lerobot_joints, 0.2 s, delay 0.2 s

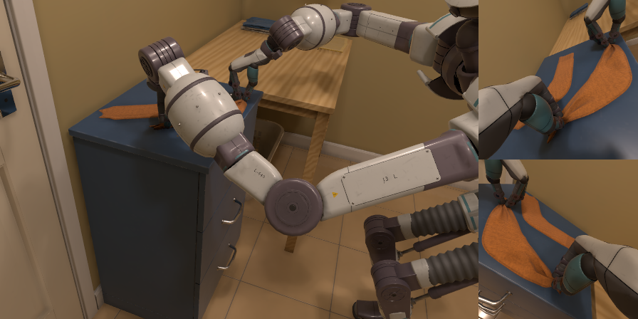R joints 116 63 -82 125 51 -79 73, 704 -250 237, 0 0 -100, 99 -15 0, 0, tips 21 43 154, 28 62 154, 6 60 154. L joints 94 13 -34 76 61 -88 -29, 884 -9 237, 1 0 -100, -39 92 0, 0, tips 20 -46 154, 25 -65 155, 7 -61 154. Torso joints 282. Base. Camera 587 892 759, 7 -82 -56, -98 -15 10
{"right_j1.pos": 116.2, "right_j2.pos": 63.5, "right_j3.pos": -82.3, "right_j4.pos": 124.7, "right_j5.pos": 50.7, "right_j6.pos": -78.8, "right_j7.pos": 72.6, "right_grip.pos": 0, "right_thumb_x.pos": 20.6, "right_thumb_y.pos": 43.0, "right_thumb_z.pos": 154.3, "right_index_x.pos": 27.9, "right_index_y.pos": 61.7, "right_index_z.pos": 154.4, "right_middle_x.pos": 6.1, "right_middle_y.pos": 59.8, "right_middle_z.pos": 154.0, "left_j1.pos": 94.0, "left_j2.pos": 13.2, "left_j3.pos": -33.8, "left_j4.pos": 76.4, "left_j5.pos": 60.8, "left_j6.pos": -87.7, "left_j7.pos": -29.3, "left_grip.pos": 0, "left_thumb_x.pos": 20.0, "left_thumb_y.pos": -46.2, "left_thumb_z.pos": 153.8, "left_index_x.pos": 25.3, "left_index_y.pos": -65.2, "left_index_z.pos": 154.9, "left_middle_x.pos": 6.8, "left_middle_y.pos": -61.1, "left_middle_z.pos": 154.3, "t1.pos": 282.5, "forward.pos": 0.0, "left.pos": 0.0, "turn_left.pos": 0.0}

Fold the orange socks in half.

{"right_j1.pos": 119.7, "right_j2.pos": 62.0, "right_j3.pos": -79.2, "right_j4.pos": 122.3, "right_j5.pos": 55.7, "right_j6.pos": -81.8, "right_j7.pos": 69.1, "right_grip.pos": 0, "right_thumb_x.pos": 24.4, "right_thumb_y.pos": 76.7, "right_thumb_z.pos": 141.3, "right_index_x.pos": 28.8, "right_index_y.pos": 41.4, "right_index_z.pos": 145.8, "right_middle_x.pos": 6.8, "right_middle_y.pos": 51.2, "right_middle_z.pos": 149.5, "left_j1.pos": 97.9, "left_j2.pos": 12.5, "left_j3.pos": -33.0, "left_j4.pos": 75.3, "left_j5.pos": 61.0, "left_j6.pos": -89.3, "left_j7.pos": -28.7, "left_grip.pos": 0, "left_thumb_x.pos": 25.2, "left_thumb_y.pos": -76.9, "left_thumb_z.pos": 141.2, "left_index_x.pos": 29.1, "left_index_y.pos": -44.4, "left_index_z.pos": 146.2, "left_middle_x.pos": 7.1, "left_middle_y.pos": -52.1, "left_middle_z.pos": 149.8, "t1.pos": 282.1, "forward.pos": 0.0, "left.pos": 0.0, "turn_left.pos": 0.0}
